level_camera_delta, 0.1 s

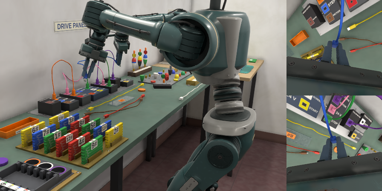R -118 303 1687, -12 95 30, -29 -32 90, 13. L -232 308 1368, -30 95 -13, 89 32 32, 13. Base. Camera 1282, 1 28 96, 100 -4 0

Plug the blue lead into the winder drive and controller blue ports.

R444499497494513519487 L451499512518487507487 B500500500
